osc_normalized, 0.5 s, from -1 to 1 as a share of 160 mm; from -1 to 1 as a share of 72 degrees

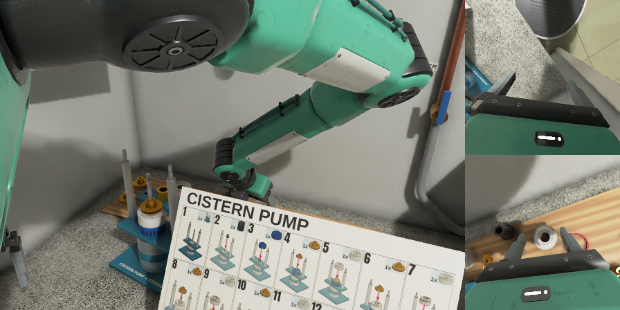R 542 -556 847, 34 -47 -81, -81 -58 0, 73. L 347 3 942, 0 0 -100, 0 100 0, 110. Base. Camera -203 -198 1402, 83 -32 -46, -36 -93 0

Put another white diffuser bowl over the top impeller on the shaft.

[-0.018, -0.012, -0.179, 0.005, 0.006, 0.000, -0.33, 0.000, 0.000, 0.000, 0.000, 0.000, 0.000, -1.00, 0.000, 0.000, 0.000]
